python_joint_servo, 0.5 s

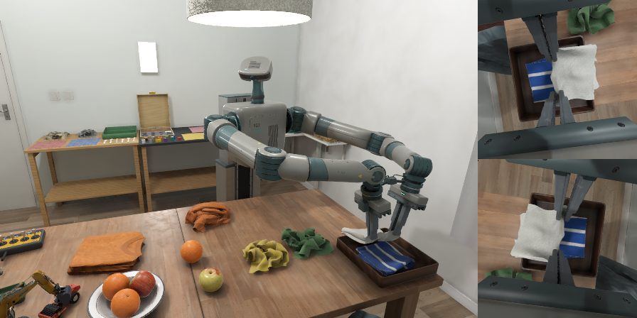R joints 86 7 -93 70 89 -75 -12, 694 78 107, 5 19 -98, 97 -25 0, 2. L joints 78 29 -77 72 88 -88 -63, 720 176 108, -5 -18 -98, -97 25 0, 10. Torso joints 661. Base. Camera 1229 -830 712, -81 50 -32, 53 85 0
right.servo_j([1.497, 0.116, -1.618, 1.221, 1.560, -1.302, -0.217])
right.gripper.move(0.002)
left.servo_j([1.366, 0.507, -1.352, 1.253, 1.531, -1.541, -1.104])
left.gripper.move(0.010)
torso.move(0.661)
base.move(0.000, 0.000, 0.000)

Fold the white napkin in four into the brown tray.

right.servo_j([1.453, 0.081, -1.615, 1.067, 1.552, -1.280, -0.338])
right.gripper.move(0.000)
left.servo_j([1.347, 0.422, -1.358, 1.074, 1.505, -1.505, -1.201])
left.gripper.move(0.006)
